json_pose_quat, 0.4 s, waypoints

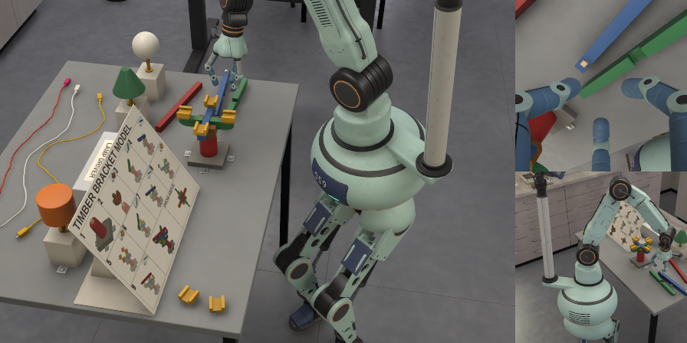R 122 -383 113, 20 6 -98, -84 52 -14, 46, tips 0 -31 147, 26 16 146, -27 15 146. Base. Camera 955 967 1225, -42 -60 -68, -82 58 -1
{"arm": {"position": [0.122, -0.383, 0.113], "rotation": [0.104, -0.488, 0.867, -0.024], "gripper": 0.046, "thumb": [0.000, -0.031, 0.147], "index": [0.026, 0.016, 0.146], "middle": [-0.027, 0.015, 0.146]}, "base": [0.000, 0.000, 0.000]}

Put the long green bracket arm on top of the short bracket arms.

{"arm": {"position": [0.101, -0.374, 0.066], "rotation": [0.114, -0.347, 0.931, -0.010], "index": [0.027, 0.016, 0.146], "middle": [-0.027, 0.016, 0.146]}}
